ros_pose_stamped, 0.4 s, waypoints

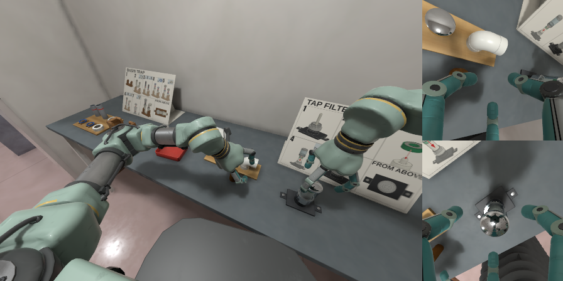R 431 -225 133, 5 -1 -100, -97 -22 -5, 95, tips 0 -56 146, 49 26 147, -47 29 146. L 447 -7 104, 36 -50 -79, 46 -64 61, 52, tips 0 34 147, 29 -17 146, -30 -17 147. Base. Head 15 40. Camera 108 21 502, 74 20 -65, 26 -97 0
right_pose: {position: {x: 0.4314, y: -0.2247, z: 0.1332}, orientation: {x: -0.780, y: 0.625, z: -0.023, w: 0.013}}
right_gripper: {position: 0.0947}
right_thumb: {thumb_x: 0.0000, thumb_y: -0.0556, thumb_z: 0.1464}
right_index: {index_x: 0.0486, index_y: 0.0257, index_z: 0.1467}
right_middle: {middle_x: -0.0474, middle_y: 0.0287, middle_z: 0.1465}
left_pose: {position: {x: 0.4465, y: -0.0074, z: 0.1043}, orientation: {x: 0.900, y: 0.291, z: 0.098, w: 0.308}}
left_gripper: {position: 0.0519}
left_thumb: {thumb_x: 0.0000, thumb_y: 0.0337, thumb_z: 0.1471}
left_index: {index_x: 0.0293, index_y: -0.0170, index_z: 0.1463}
left_middle: {middle_x: -0.0297, middle_y: -0.0172, middle_z: 0.1466}
base: {forward: 0.0000, left: 0.0000, turn_left: 0.000}
head: {pan: 0.260, tilt: 0.697}

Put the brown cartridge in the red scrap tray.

right_pose: {position: {x: 0.4573, y: -0.2690, z: 0.1955}, orientation: {x: -0.837, y: 0.513, z: -0.184, w: 0.055}}
right_gripper: {position: 0.1097}
right_thumb: {thumb_x: 0.0000, thumb_y: -0.0624, thumb_z: 0.1463}
right_index: {index_x: 0.0551, index_y: 0.0308, index_z: 0.1464}
right_middle: {middle_x: -0.0544, middle_y: 0.0314, middle_z: 0.1463}
left_pose: {position: {x: 0.4668, y: 0.0169, z: 0.0760}, orientation: {x: 0.890, y: 0.319, z: 0.111, w: 0.305}}
left_gripper: {position: 0.0518}
left_thumb: {thumb_x: 0.0000, thumb_y: 0.0338, thumb_z: 0.1471}
left_index: {index_x: 0.0295, index_y: -0.0173, index_z: 0.1468}
left_middle: {middle_x: -0.0292, middle_y: -0.0170, middle_z: 0.1468}
base: {forward: -0.0001, left: 0.0000, turn_left: 0.000}
